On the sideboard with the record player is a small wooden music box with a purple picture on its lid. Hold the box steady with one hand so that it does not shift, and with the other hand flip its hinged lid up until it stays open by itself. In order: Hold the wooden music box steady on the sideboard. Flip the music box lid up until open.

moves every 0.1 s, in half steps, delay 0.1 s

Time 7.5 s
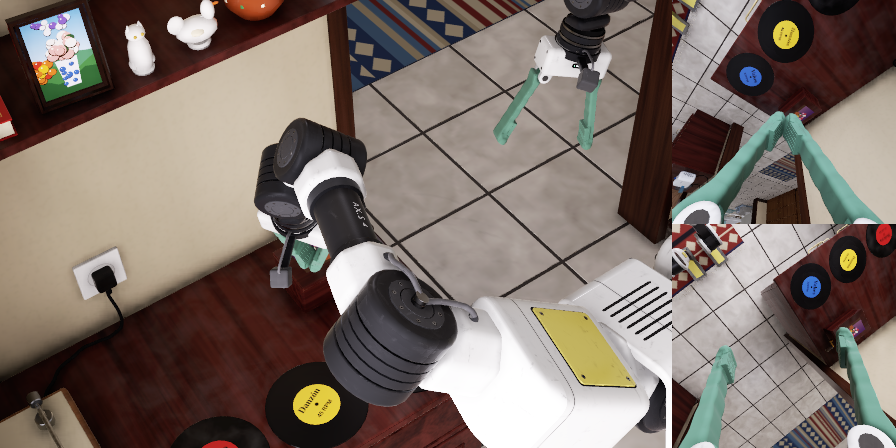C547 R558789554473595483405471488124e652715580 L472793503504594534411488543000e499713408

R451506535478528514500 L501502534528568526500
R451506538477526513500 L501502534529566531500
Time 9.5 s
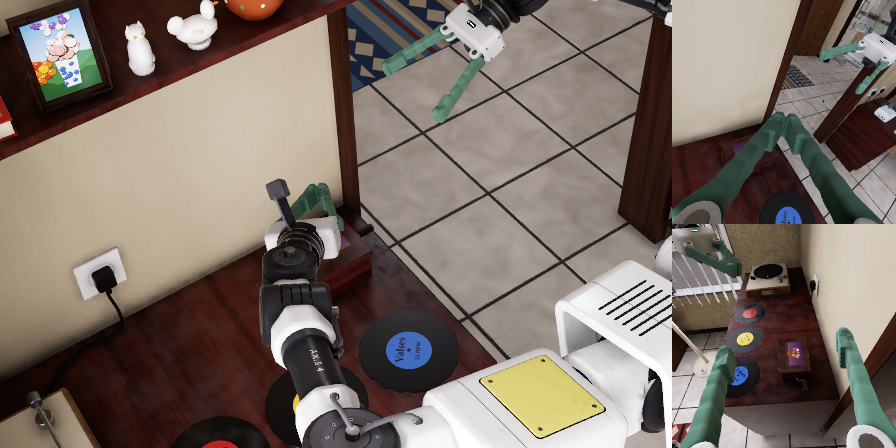C547 R509794592424541450443496582124e635762588 L474794538511532594599489492000e488751393

R487502513491504502500 L499498508511506517500
L500500503
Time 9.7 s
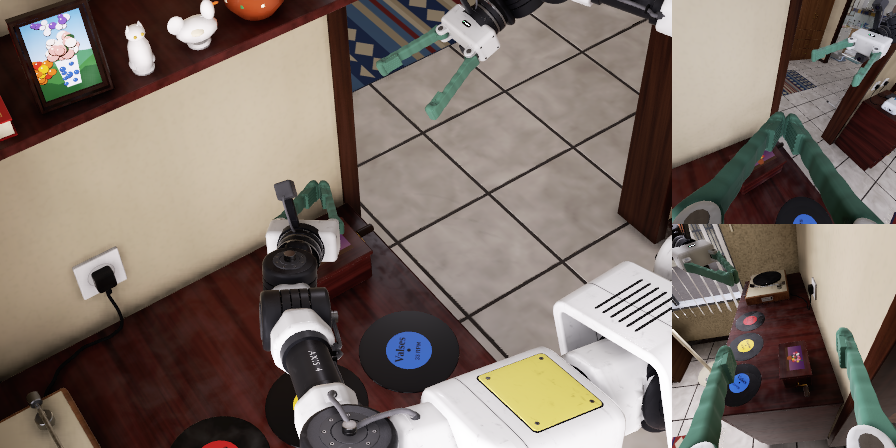C547 R507795594423538449445500583124e631763585 L474794540511528595599498489000e487751394

L500500500501500502500
L503500500
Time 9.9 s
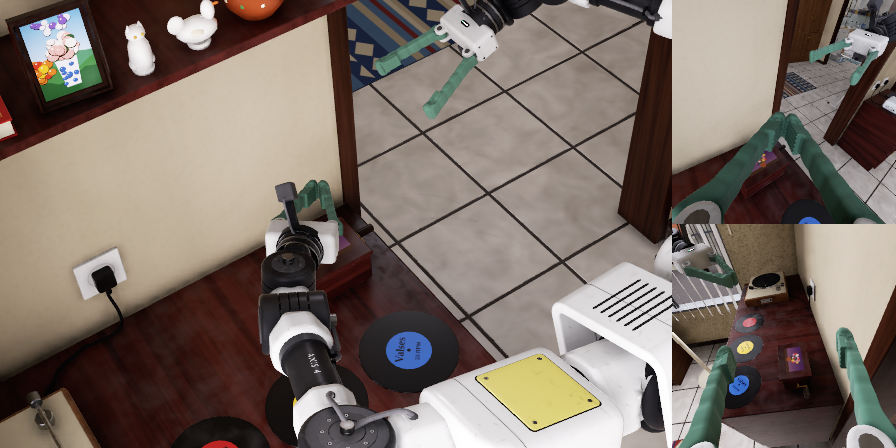C547 R507795594422537449445500584124e630763584 L473794540512527596599500488000e487752394

hold
hold
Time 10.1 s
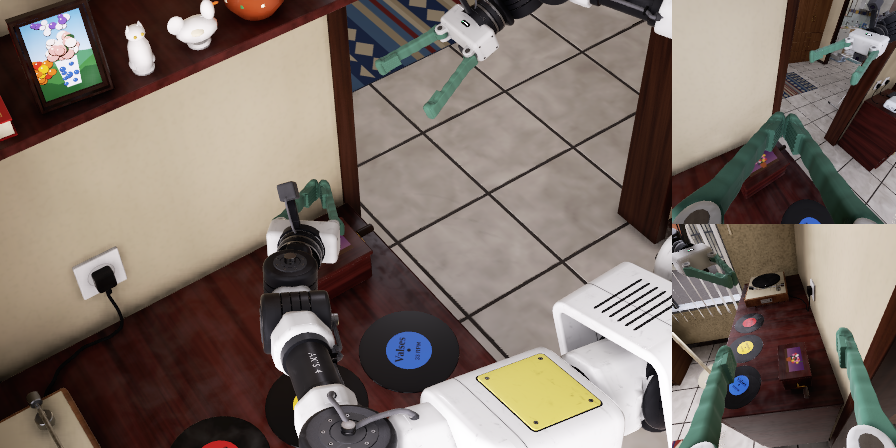C547 R507795594422537449445500584124e631763584 L474794540511527596599500488000e487752394

R499502498 L500504500
R500510500e506510508 L500510500e498508501
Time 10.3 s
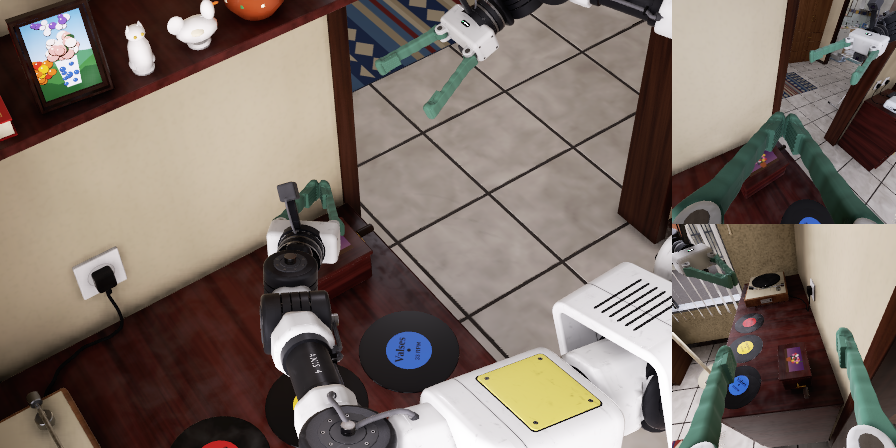C547 R507795594422537449445500584124e631763584 L474794540511527596599500488000e487752394

R500522500e512520516 L500520500e498520501
R501532502e515530519 L500530500e499532498
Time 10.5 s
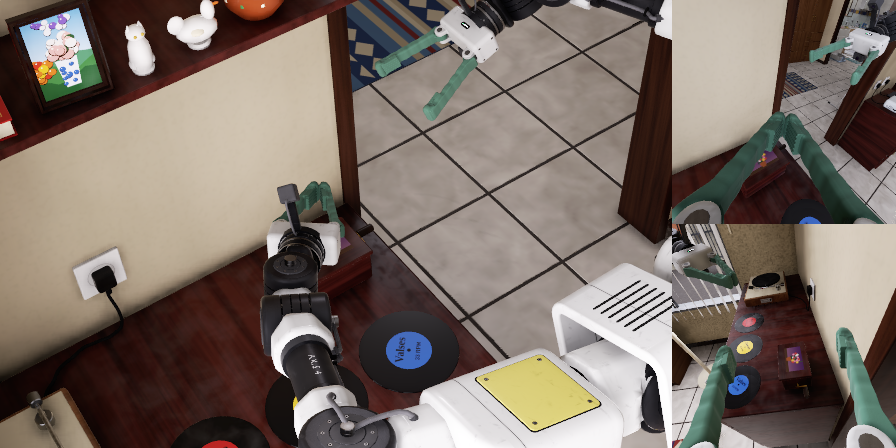C547 R507797594422538449445500584124e631764585 L474796540511527596599500488000e487752394

R500536503e515534519 L498536501499500498500e497538500
R498544501499500498500e513540517 L498544501e497540502
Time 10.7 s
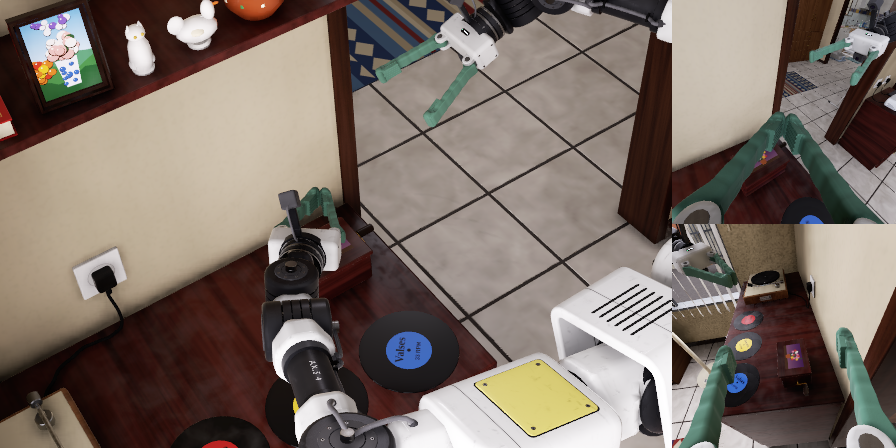C547 R507800594422538449446500584124e633767587 L474800540511528595599500488000e486755394

R499544498e512542519 L500544500e497546500
R500546500e512546519 L500546500e498552497
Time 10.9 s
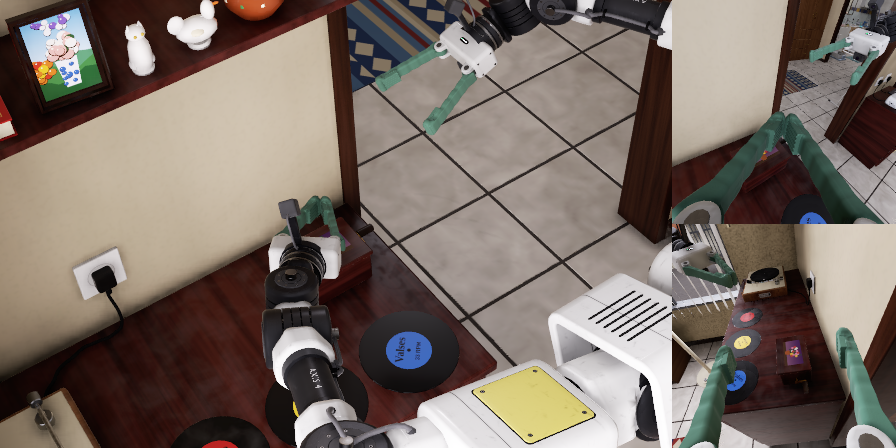C547 R507805594423538449445501584124e634771589 L474805540511528595599499488000e486760395

R500542500e511546517 L500544500e498554497
R500544500e509546515 L500544500e498556497
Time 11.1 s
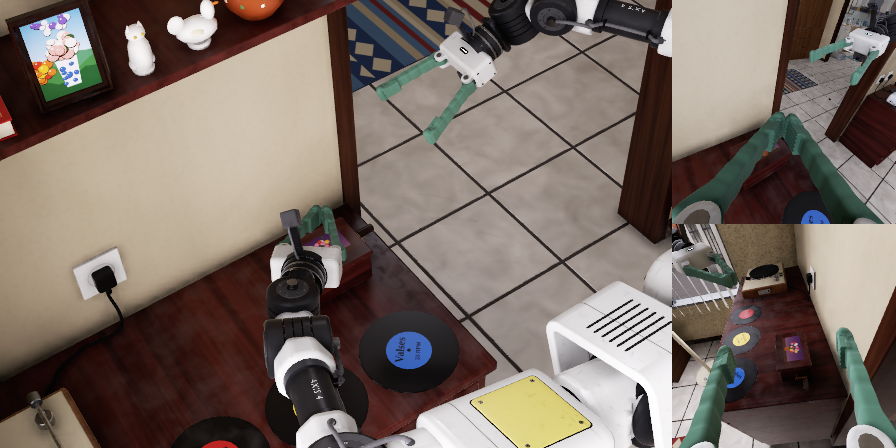C547 R507810594423538449445501584124e635776591 L474810540511528595599499488000e486765394

R500546500e509546515 L500546500e498556497
R500548500e508546514 L500546500e498556497
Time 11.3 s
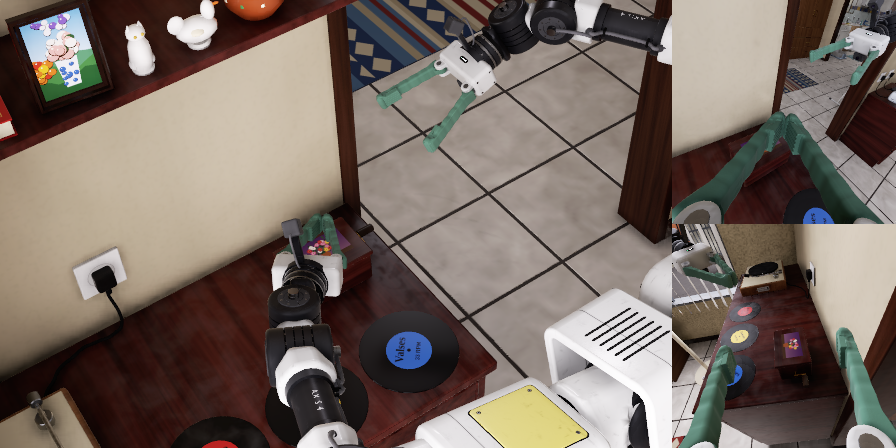C547 R507815594423538449445501584124e636781592 L474815540511528595599499488000e486771394

R498544501e505544514 L500544500e498556497
R501544502e507544515 L500544500e498558497
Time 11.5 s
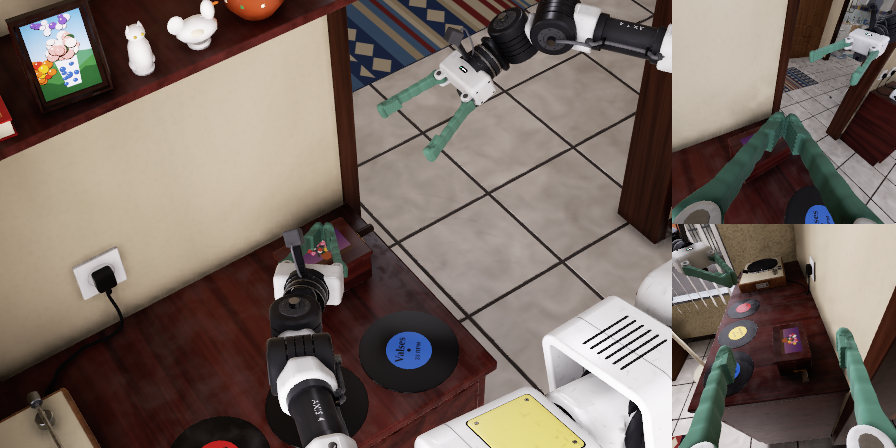C547 R507820594423538449445501584124e637786594 L474820540511528595599499488000e486777394

R501542502e507544515 L498542501e498560497
R500542500e507544515 L498544501e499566496
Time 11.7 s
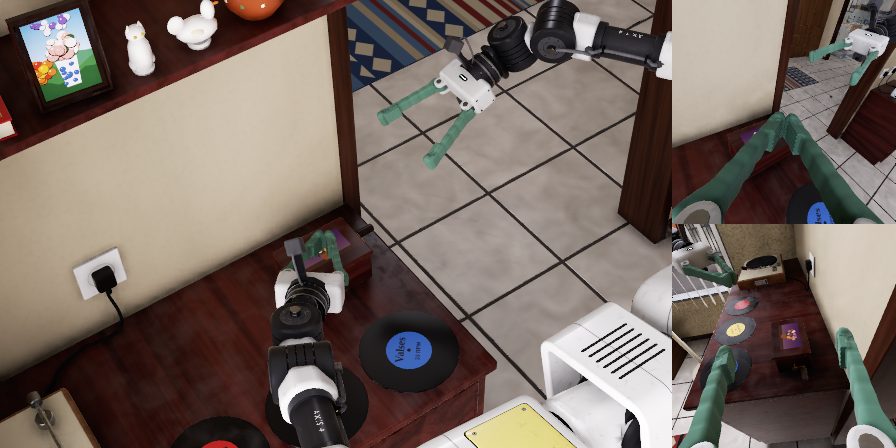C547 R507825594423538449445501584124e638791595 L474824540511528595599499488000e485783393

R500546500e507546515 L500546500e498576494
R500544500e507544515 L502550499e498584494
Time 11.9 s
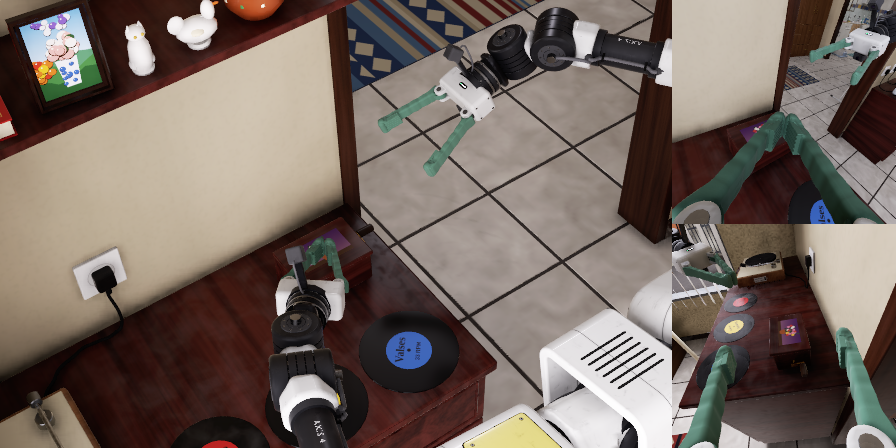C547 R507830594423538449445501584124e638795597 L473829540511528595599499488000e485790393

R498540501e505544514 L501548502e499572498
R498544501e505546516 L501542502e497542502
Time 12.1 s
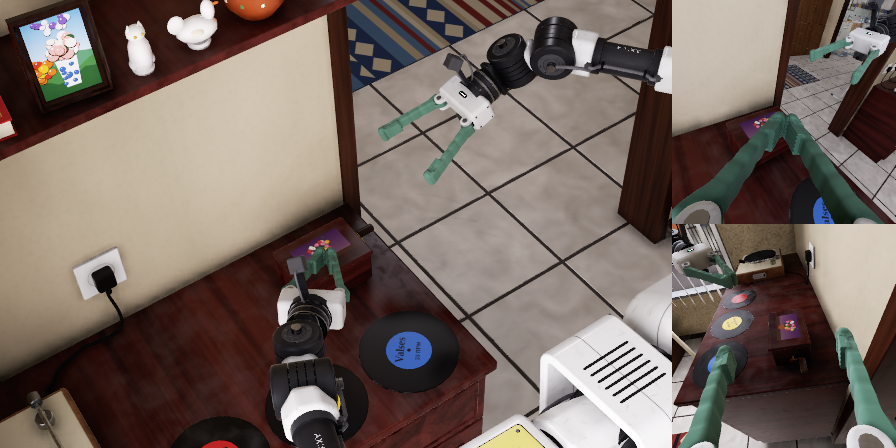C547 R507834594423538449445501584124e639800599 L474835540511528595599499488000e485799392

R500546500e506548518 L498540501e498514504
R500548500e506550518 L498542501e498508507
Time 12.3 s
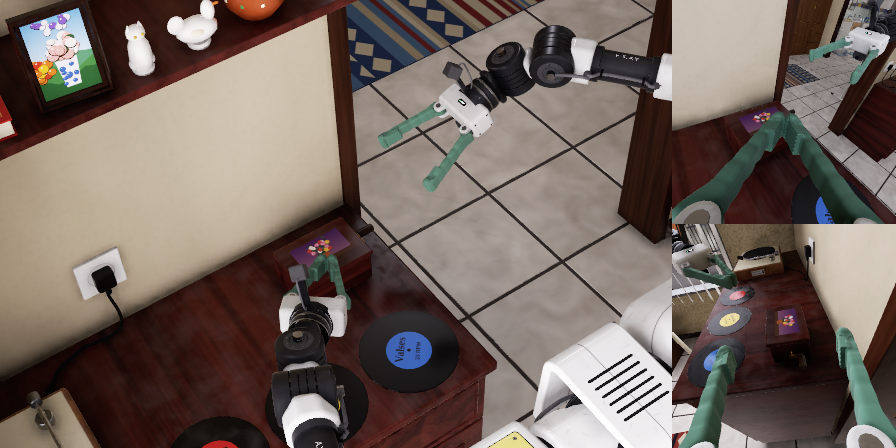C547 R506840594423538449446501584124e639805600 L474839540511528595599499488000e485805392

R500544500e506548518 L500546500e499510508
R500546500e506548518 L500546500e499512508
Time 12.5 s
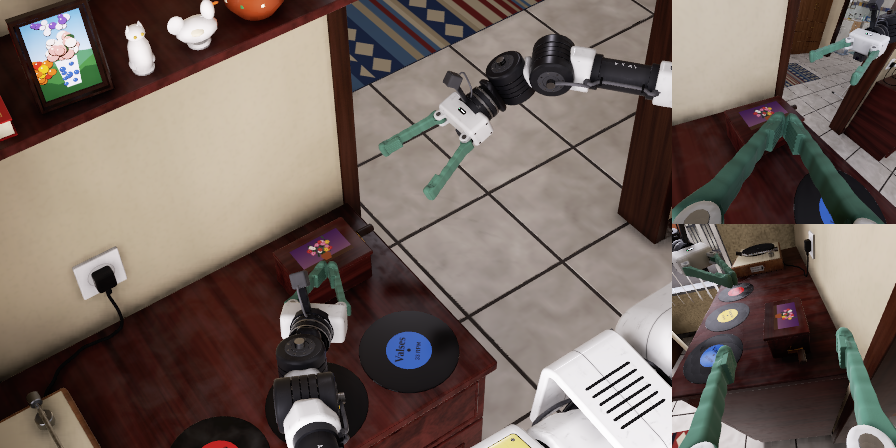C547 R507845594423538449446501584124e640810602 L474844540511528595599499488000e485805393

R500544500e506548518 L500544500e501516507
R500544500e506550518 L500544500e501520507
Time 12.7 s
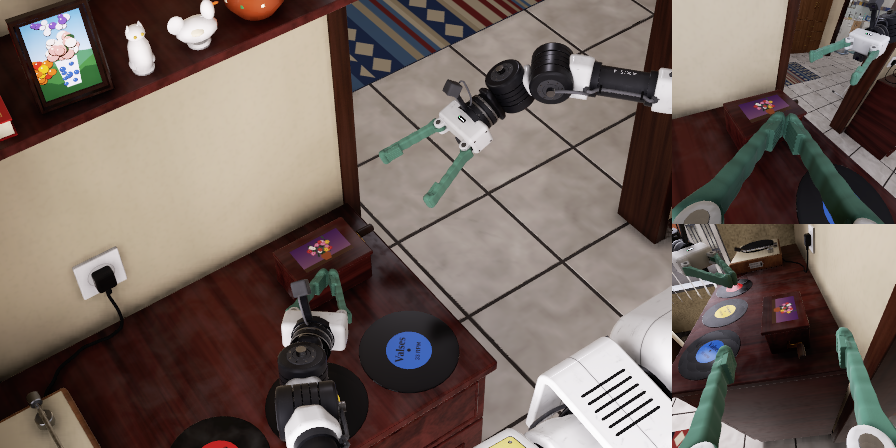C547 R507848594423538449445501584124e641816604 L474847540511528595599499488000e485807394

R500542500e507548519 L500542500e501520507
R502544499e507548519 L500544500e501522507
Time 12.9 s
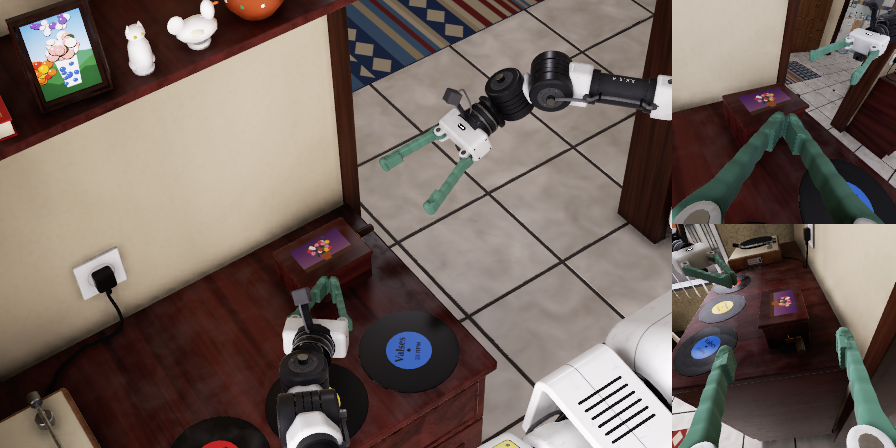C547 R507854594423538449446501584124e641821606 L473853540511528595599499488000e485809394

R500542500e506548518 L502542499e501522507
R500532500e505544519 L500534500e504520505
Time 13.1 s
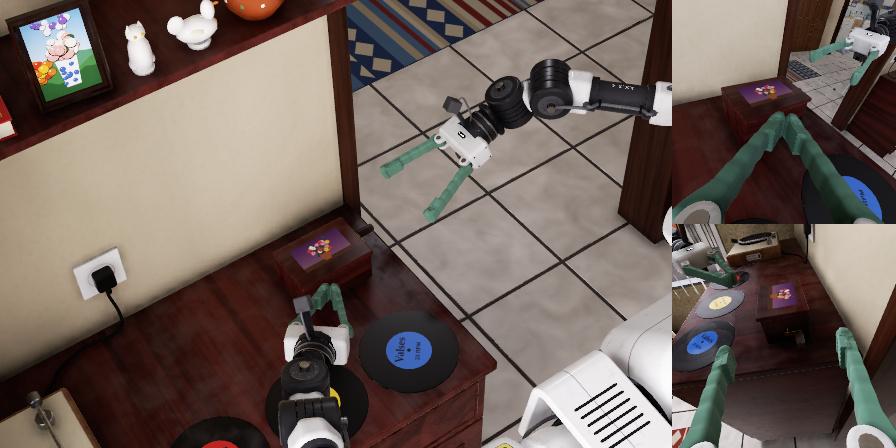C547 R507859594423538449446501584124e642826608 L474858540511528595599499488000e485811395

R502522499e505536516 L500524500e504516505
R502516499501500502500e504524512 L502516499e504510502
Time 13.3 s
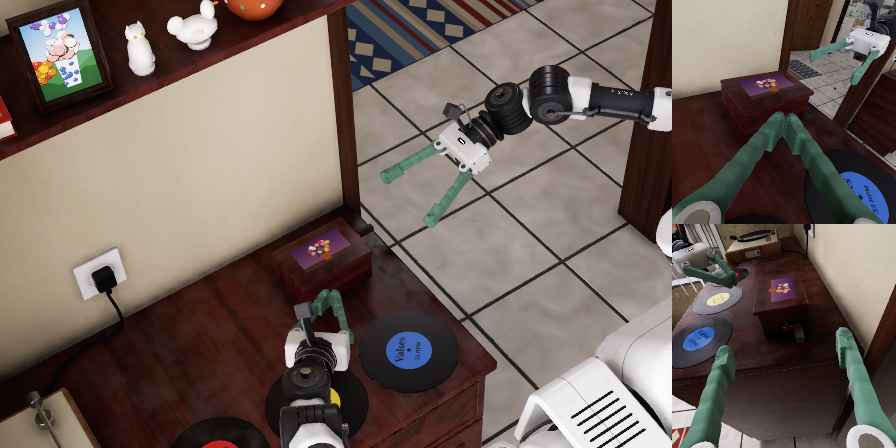C547 R507862594422538449446501584124e642831610 L474862540511528595599499488000e485813396

L500506497501500502500
R502502499
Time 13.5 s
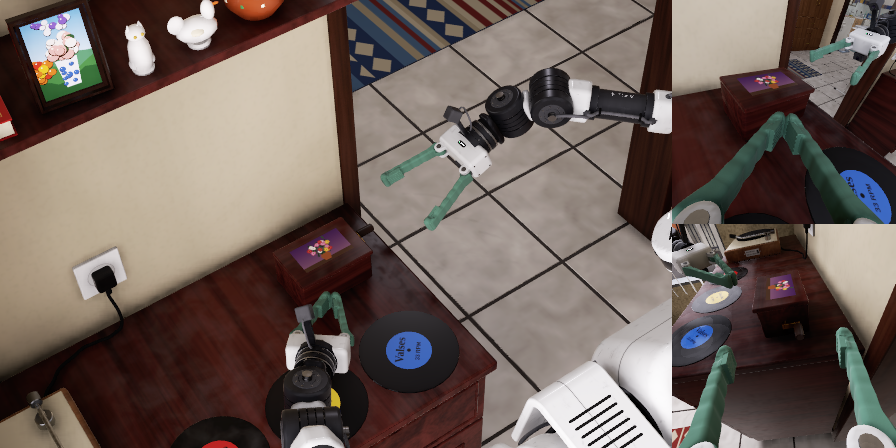C547 R507863594422538450446500584124e643834612 L474863540511528595599499488000e486814396

hold
R500504500
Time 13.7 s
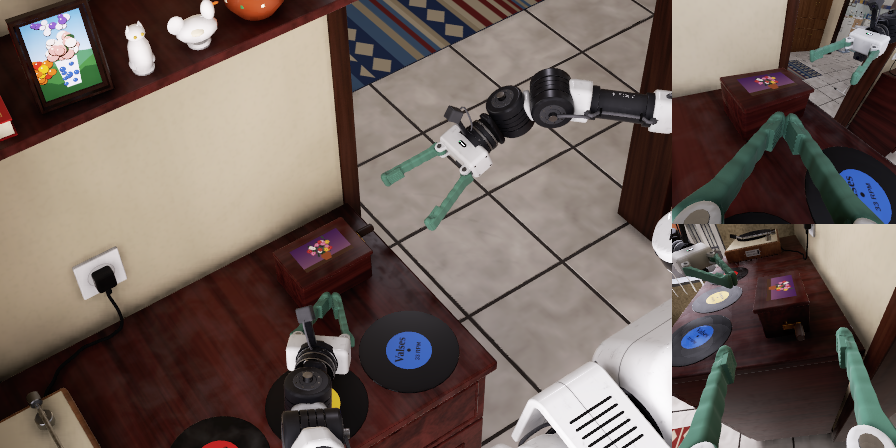C547 R507863594422538450446500584124e643834612 L474862540511527595599500488000e486814396

hold
hold
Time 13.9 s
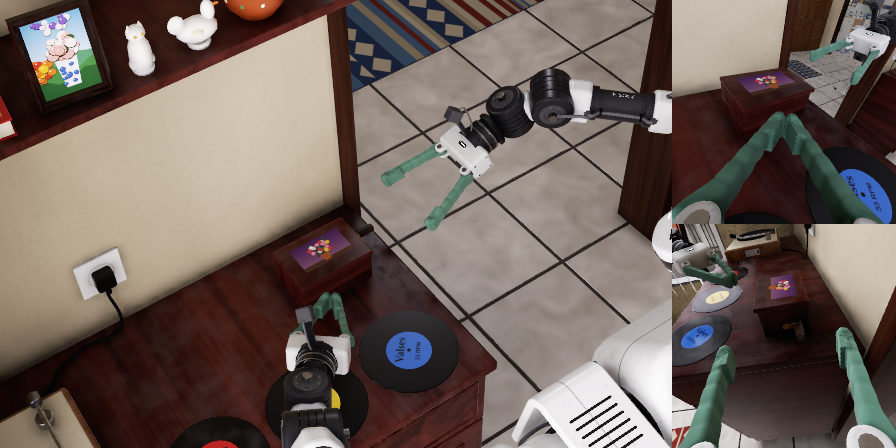C547 R507863594422538450446500584124e643834612 L474863540511528595599500488000e486814396

R491506495498500501500 L498508504
R476516486498500504500 L493518508
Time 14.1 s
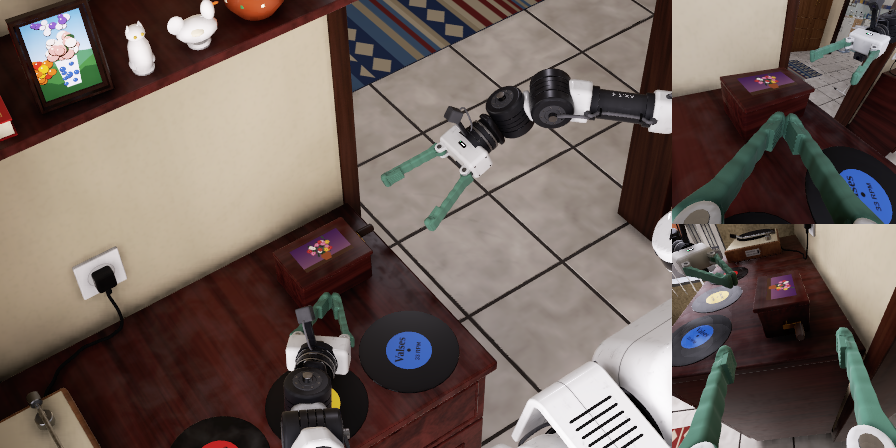C547 R507863594422537450446500584124e643834612 L474863540511528595599500488000e486814396

R454528473495500506500 L484534515
R437538461493500511500 L477546520
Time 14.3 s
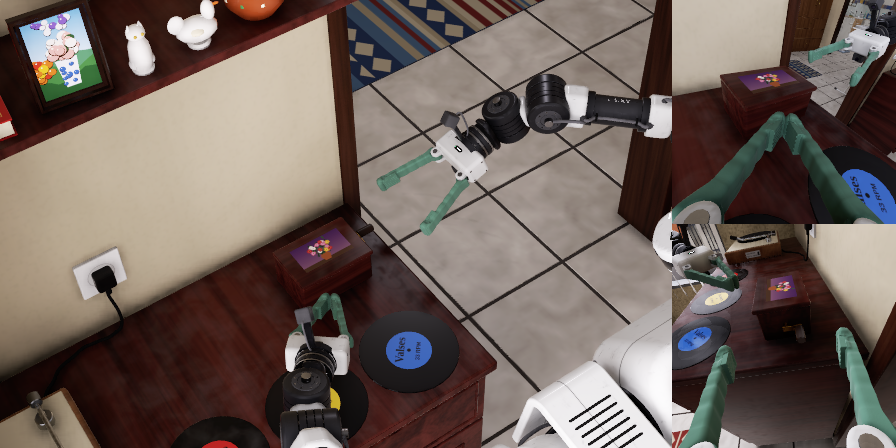C547 R503865592422535449445500584124e641835611 L473865541511528595599500488000e485816397

R426542453493500511500 L477544526
R423542453495500509500 L479530529
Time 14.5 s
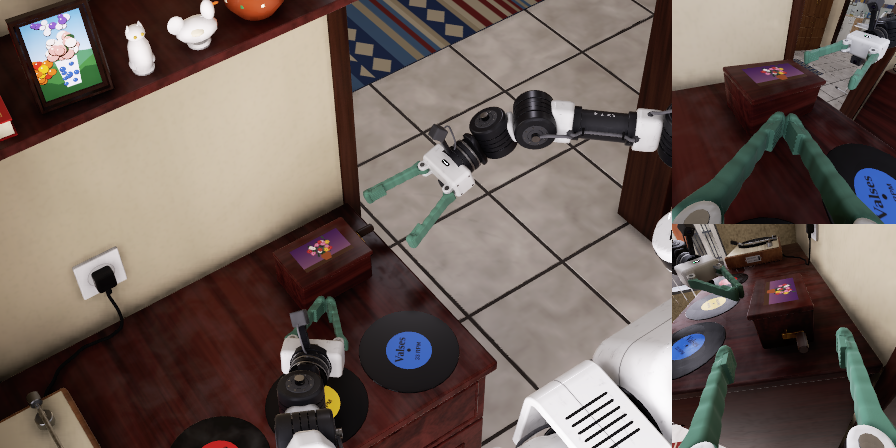C547 R496869587421531448445500584124e636840608 L470870543511528595599500488000e482823398

R430534455495500506500 L480514526
R441526460496502505500 L483504521
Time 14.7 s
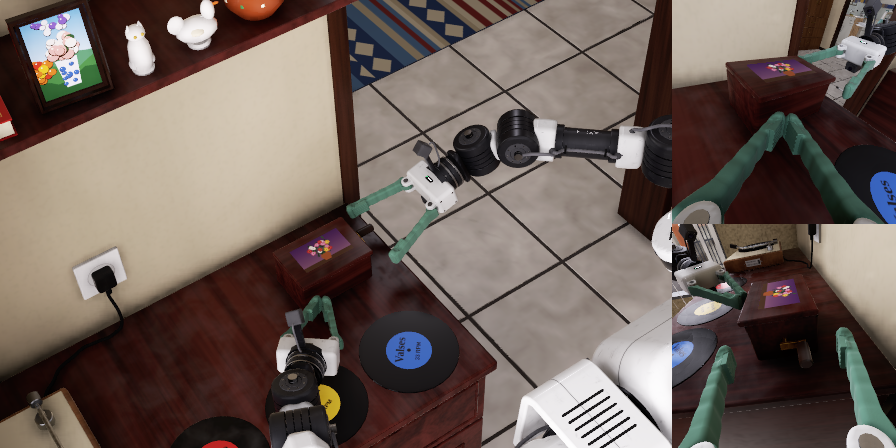C547 R488874582420528447445500583124e628844602 L468873547511527595599500488000e481834399

R450516468 L490500513e498576514
R460512475
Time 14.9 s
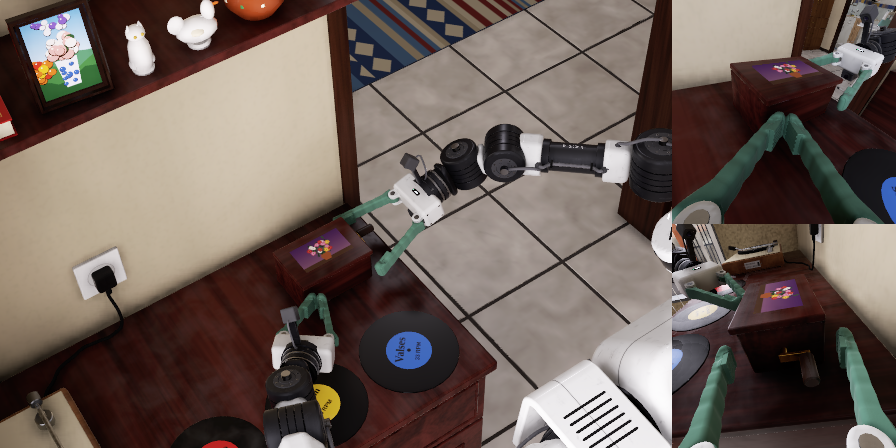C547 R482876578419526447445500583124e622847597 L466873549511527596599500488000e480846400

R474508482
R488504491500500500500
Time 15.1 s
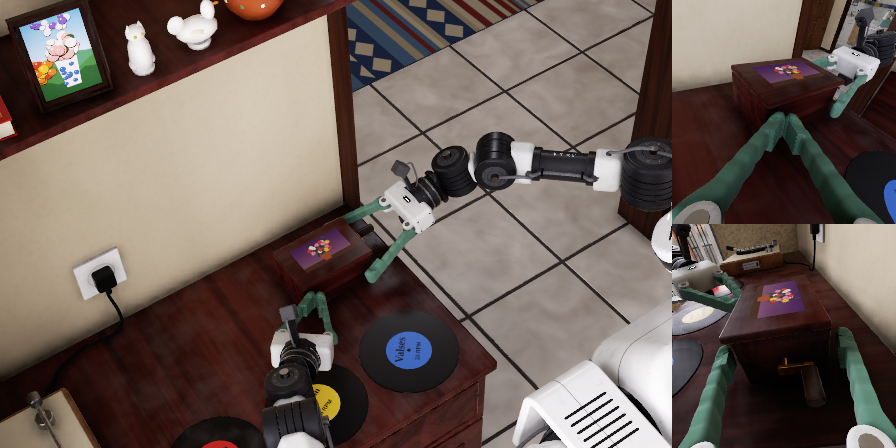C547 R478877576419526447445500584124e617848592 L466873549511527595599500488000e480851401

hold
hold
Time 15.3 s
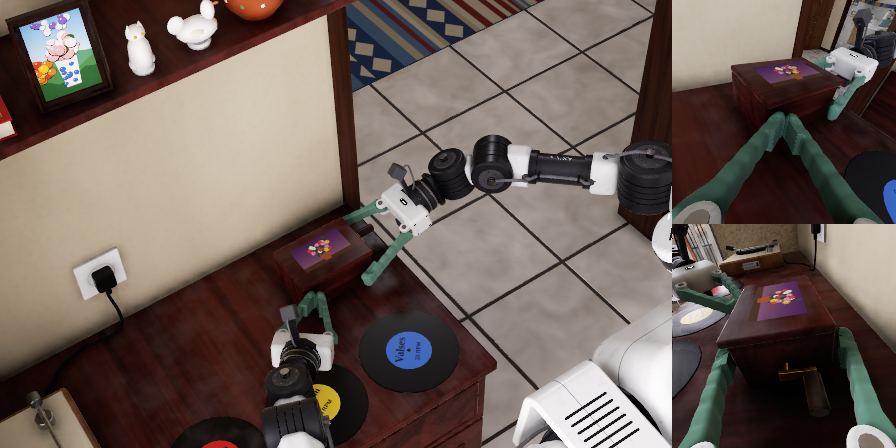C547 R477877575419526447445500583124e615848590 L466873549511528595599500488000e480850401

R501500502500500500466
hold
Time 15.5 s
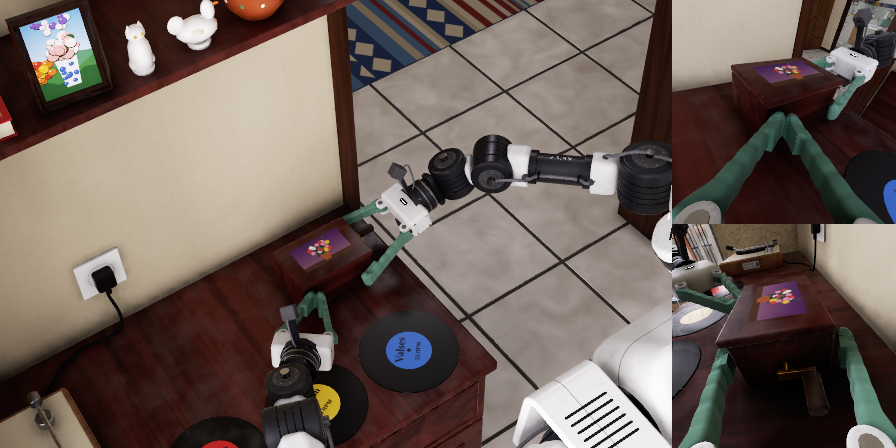C547 R477877575419526447445500583124e615848590 L466873549511528595599500488000e480850401

L500500503500502500500
R500502500
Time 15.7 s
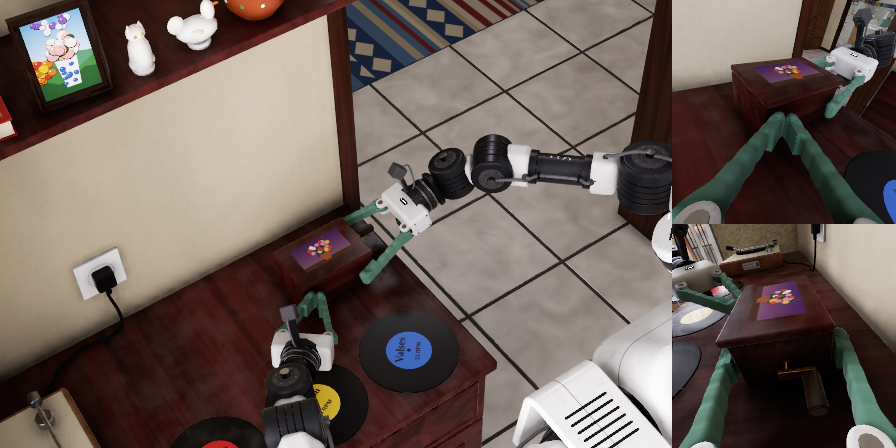C547 R477877575419526447445500583110e615848590 L466873549511528595599500488000e480850401

L497498502
L498488501
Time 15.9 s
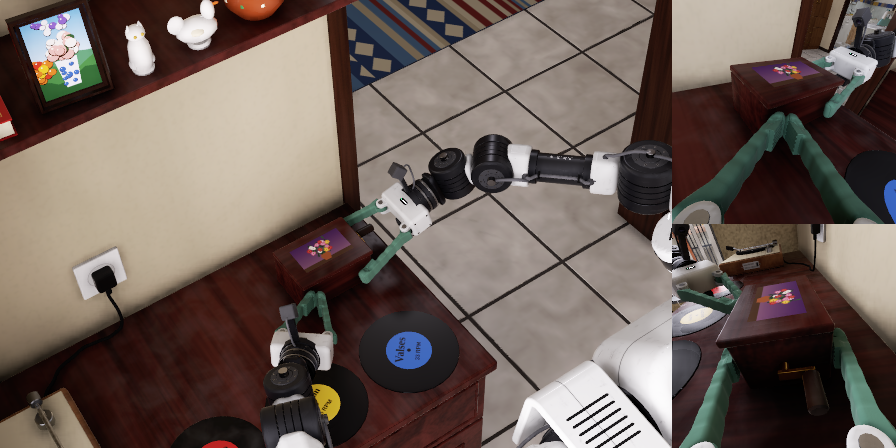C547 R477877575419526447445500583109e615848590 L466873549512528595599500487000e480852402

L498478501
L496460505
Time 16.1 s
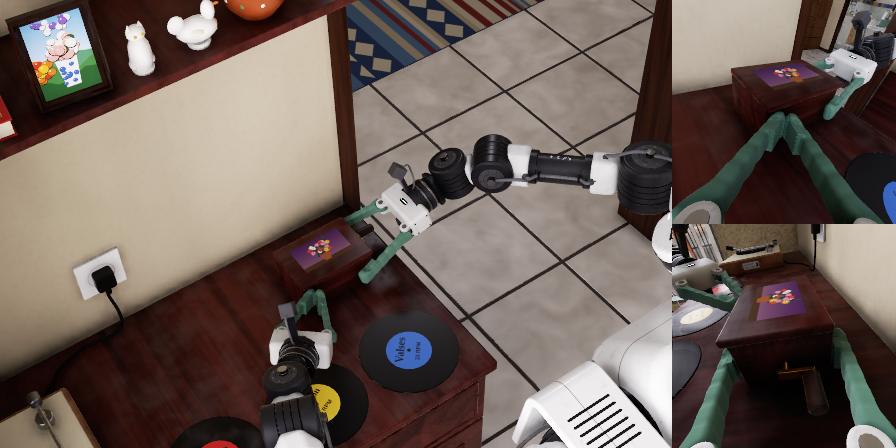C547 R477877575419526447445500583109e615848590 L466871549512528595599500487000e480852402

L491444512
L486440521e488540540
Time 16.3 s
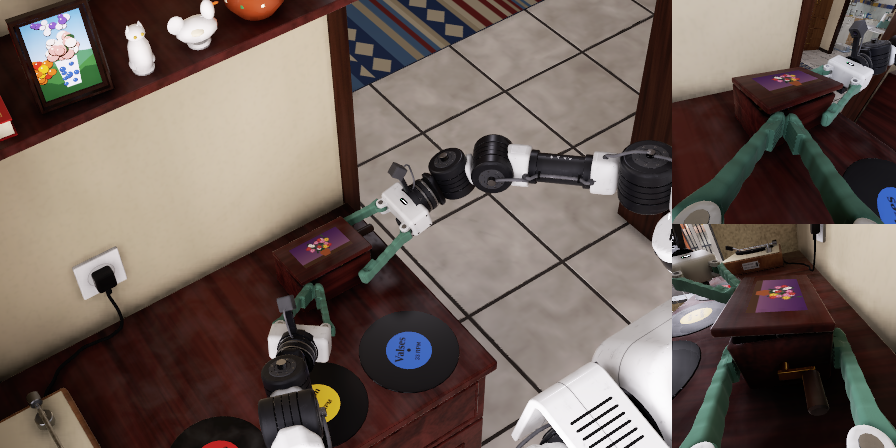C547 R477877575419526447445500584109e615848590 L465866550512527595599500487000e479851402

L482440526e482552562
L477444533e480550579
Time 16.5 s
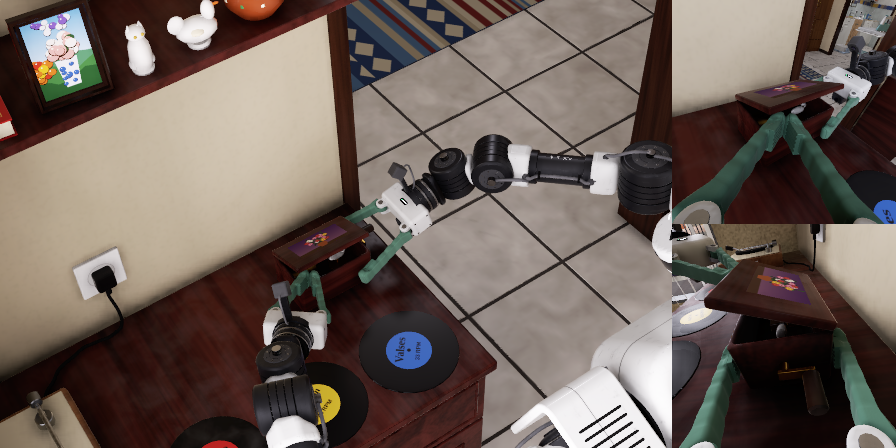C547 R477877575419526447445500584109e615848590 L464860552512527595599500488000e478855406

L475448540e479536584
L473456546e479516584
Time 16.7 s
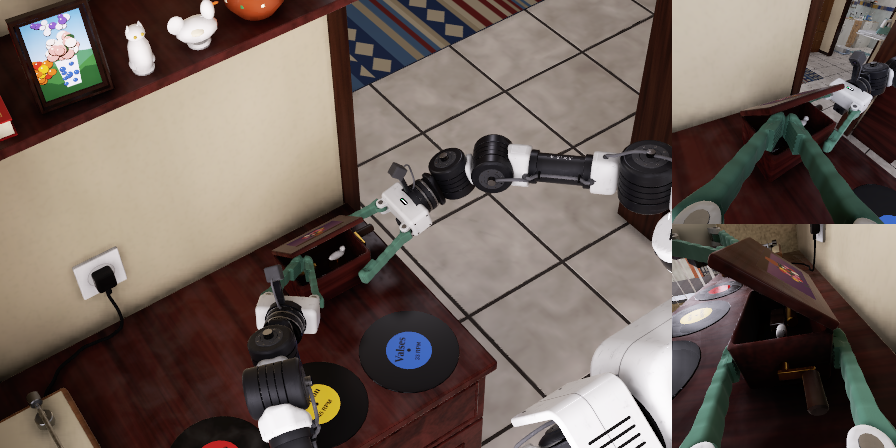C547 R477877575419526447445500584109e615848590 L461854556512527595599500487000e476860414

L466464554
L463476557
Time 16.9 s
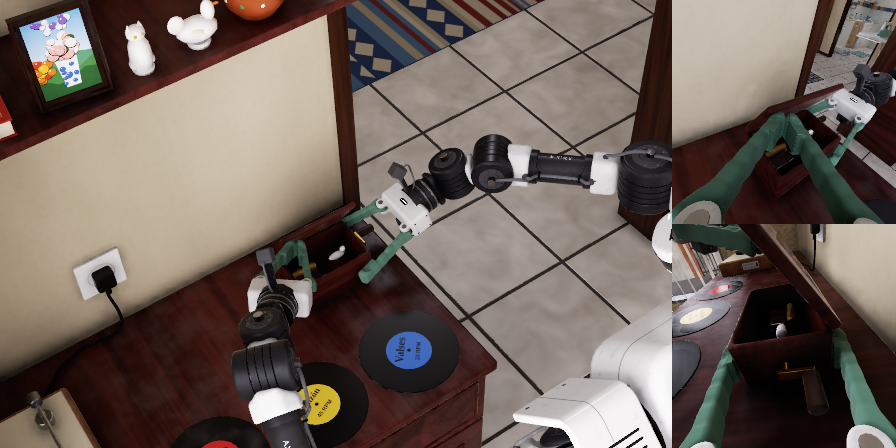C547 R477877575419526447445500584109e615848590 L458849561512527595599500487000e474863424

L464490555
L468498547
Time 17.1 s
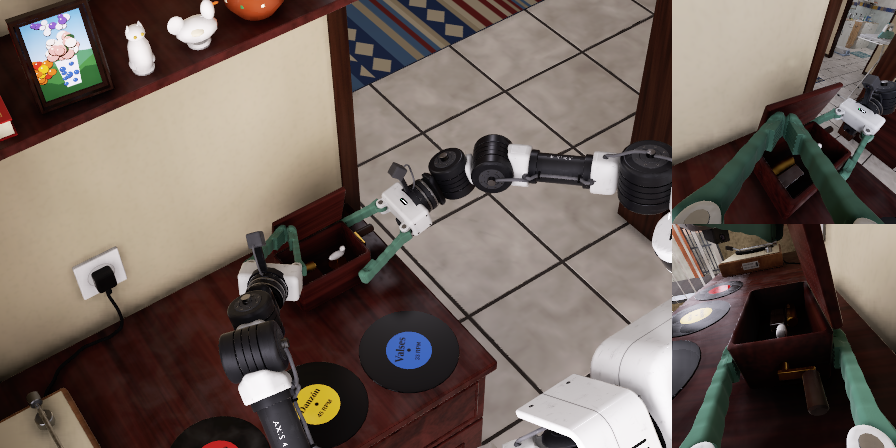C547 R477877575419526447445500584109e615848590 L454847567513528595599500487000e472862432

L477502536
L489504511
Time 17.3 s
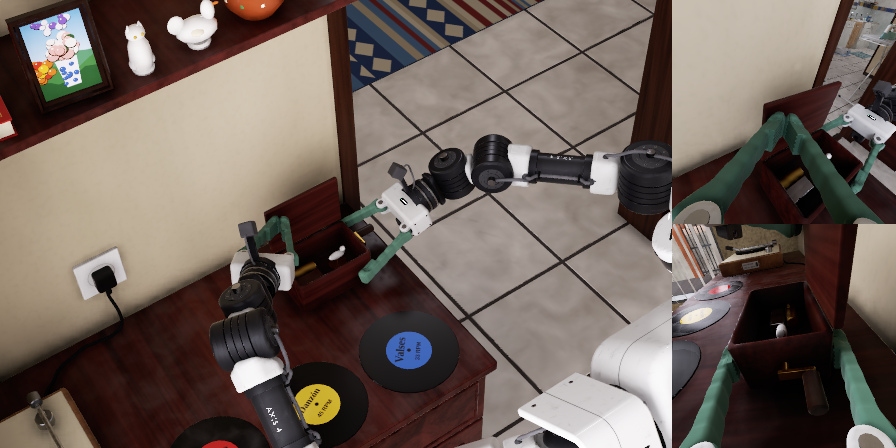C547 R477877575419526447445500584109e615848590 L451847572513528595599500487000e471861439

L500502487
L508500471
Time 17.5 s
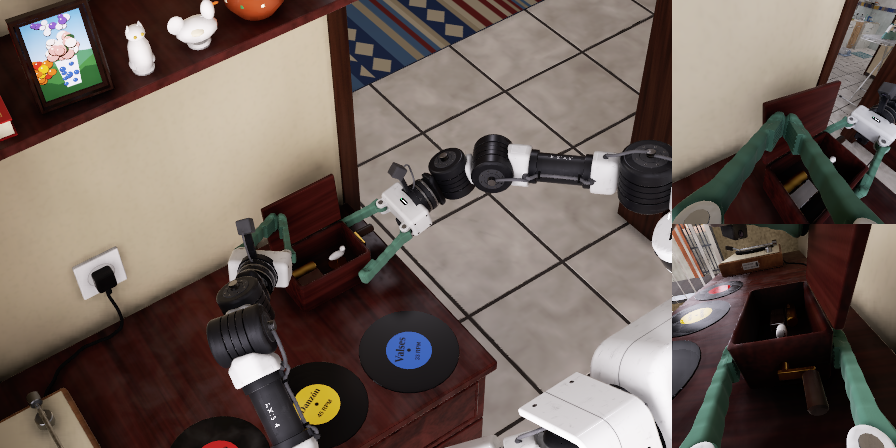C547 R477877575419526447445500584109e615848590 L451848573512528595599500487000e471861441

L511500469
L508502478
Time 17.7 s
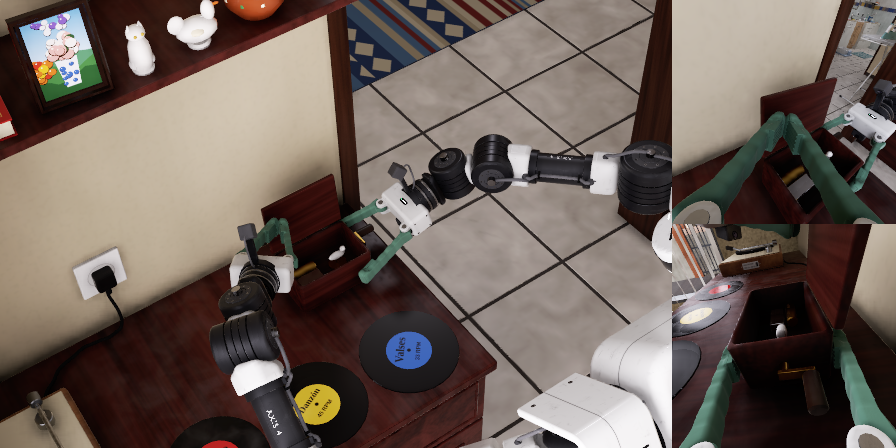C547 R477877575419526447445500584109e615848590 L452848569512528595599500488000e471861438

L504500489
hold
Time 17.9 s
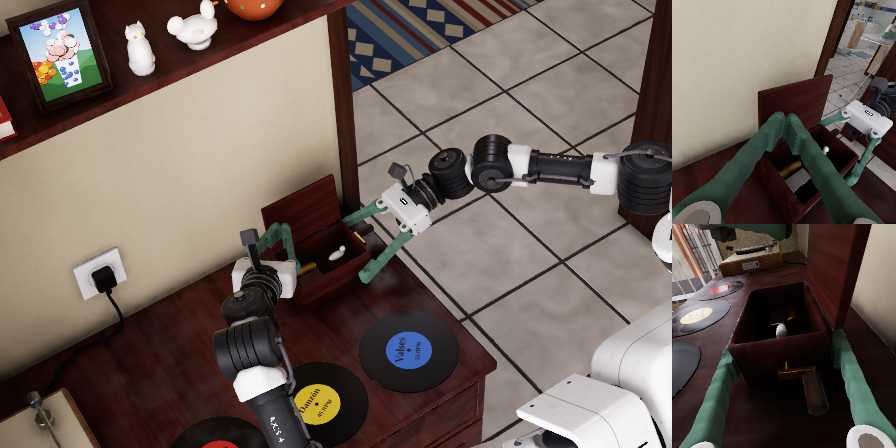C547 R477877575419526447445500584109e615848590 L453848567512528595599500488000e472861435

hold
R500502500500500500515 L499500498500500500540
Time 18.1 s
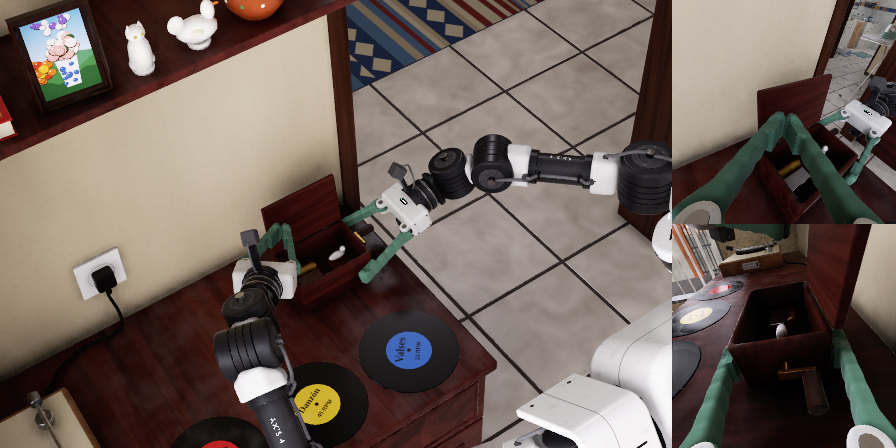C547 R477877575419526447445500584109e615848590 L453848567512528595599500488000e472861434

L502496483500500500540
L505490461500500500540
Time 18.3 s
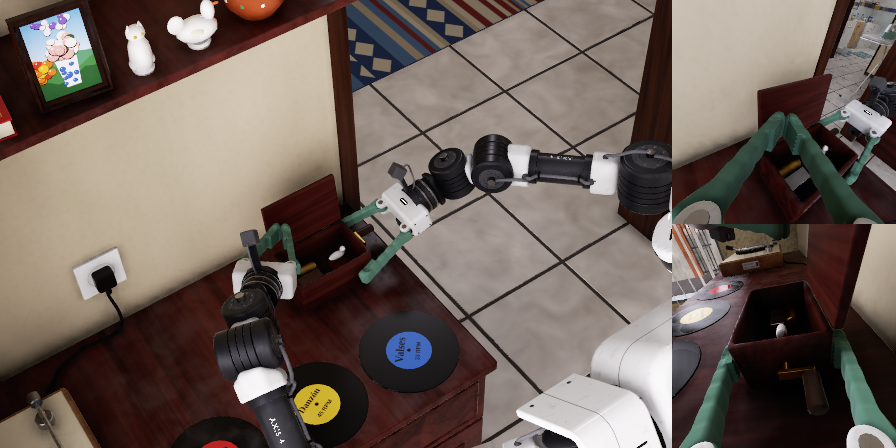C547 R477877575419526447445500584114e615848590 L453847567512528595599500488003e472861434

L509484430500500500540
L510480411500500500535
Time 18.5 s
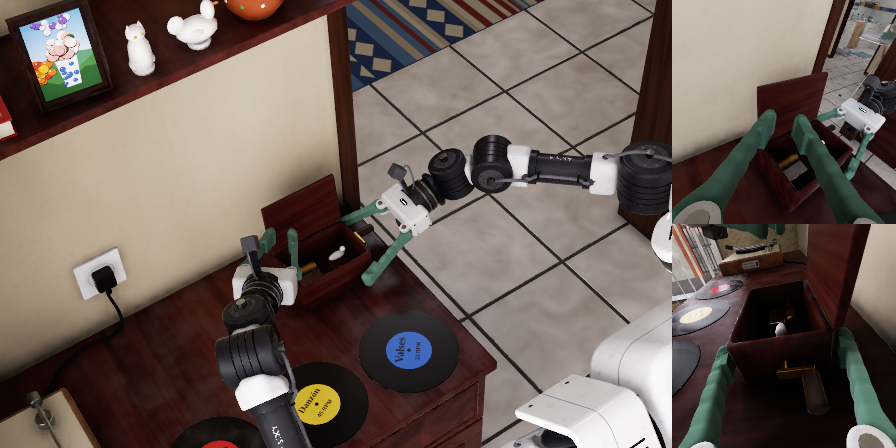C547 R477878575419526447445500583124e615848590 L453846561512528595599500488028e472861430

R507496502 L510480421
R512496509 L510486441
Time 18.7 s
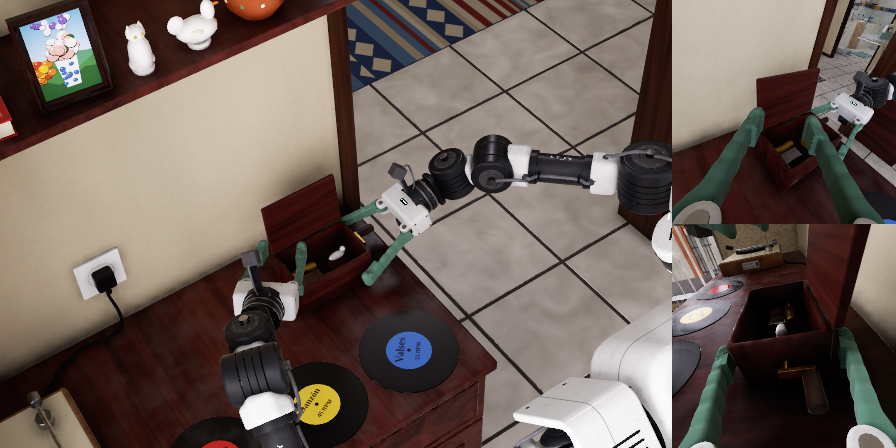C547 R478877575419526447445500583124e615848590 L454844551511528595599500488056e474858420

R515496513 L509490453
R516494511 L507490454e515494461
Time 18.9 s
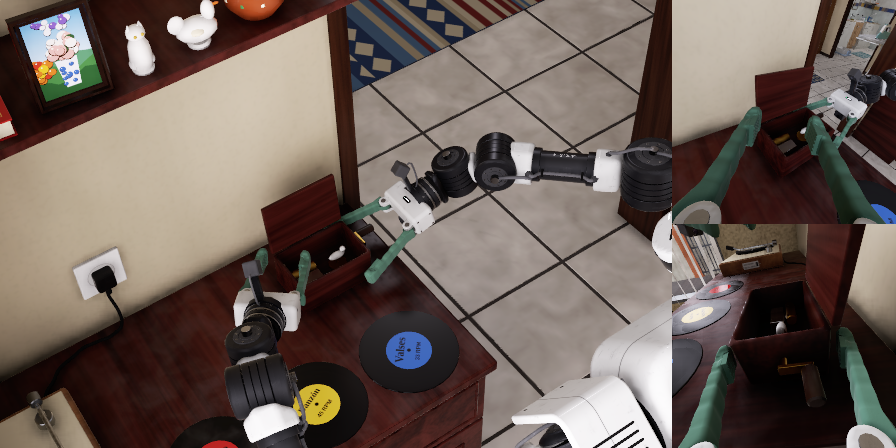C547 R479877577419526447445500584124e617848592 L455843546511528595599500488056e476854412

R534486521 L506488452e514508472
R555480536 L507490457
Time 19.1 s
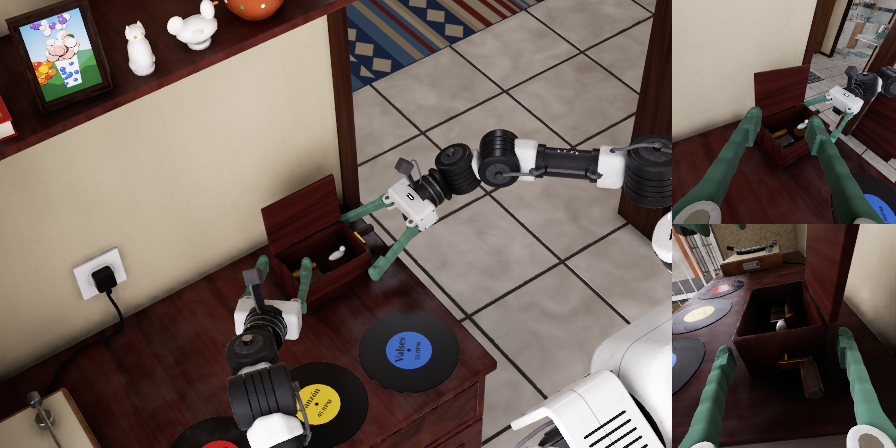C547 R481876578419526447445500584124e619848594 L456841541511527595599500488056e477853407

R567464547 L505492471
R566448543500500500500
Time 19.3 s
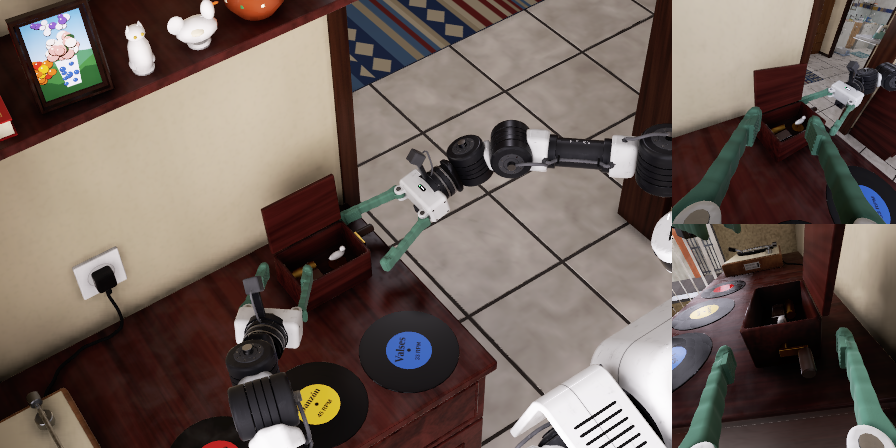C547 R488874582419526447445500584124e625847600 L457840536511527596599500488056e479855405

R555434536
R546430530
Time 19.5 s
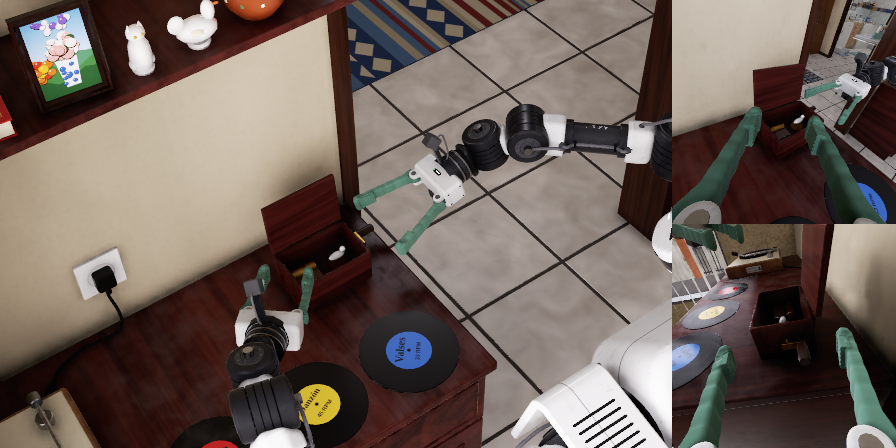C547 R495867587419526448446500584124e633845606 L457840536512527595599500488056e479856404

R536442523 L499500498
R525460516
